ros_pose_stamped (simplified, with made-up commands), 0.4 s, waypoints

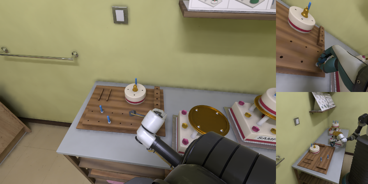R 310 -402 74, 4 -6 -100, 45 -89 7, 3, tips 16 38 124, 24 57 126, 6 56 125, -10 40 63, -21 39 56. Base. Head -41 44. Camera 51 -58 717, 54 -47 -69, -66 -76 0
pose: {position: {x: 0.3099, y: -0.4016, z: 0.0744}, orientation: {x: 0.972, y: 0.234, z: 0.010, w: 0.035}}
gripper: {position: 0.0032}
thumb: {thumb_x: 0.0157, thumb_y: 0.0385, thumb_z: 0.1239}
index: {index_x: 0.0240, index_y: 0.0569, index_z: 0.1256}
middle: {middle_x: 0.0065, middle_y: 0.0565, middle_z: 0.1254}
ring: {ring_x: -0.0097, ring_y: 0.0405, ring_z: 0.0625}
little: {little_x: -0.0209, little_y: 0.0393, little_z: 0.0563}
base: {forward: 0.0000, left: 0.0000, turn_left: 0.000}
head: {pan: -0.715, tilt: 0.766}

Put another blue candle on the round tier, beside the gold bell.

pose: {position: {x: 0.3198, y: -0.4067, z: 0.1331}, orientation: {x: 0.968, y: 0.250, z: 0.011, w: 0.032}}
gripper: {position: 0.0000}
thumb: {thumb_x: 0.0169, thumb_y: 0.0503, thumb_z: 0.1195}
index: {index_x: 0.0226, index_y: 0.0509, index_z: 0.1236}
middle: {middle_x: 0.0060, middle_y: 0.0501, middle_z: 0.1226}
ring: {ring_x: -0.0097, ring_y: 0.0405, ring_z: 0.0583}
little: {little_x: -0.0208, little_y: 0.0397, little_z: 0.0533}
head: {pan: -0.714, tilt: 0.766}
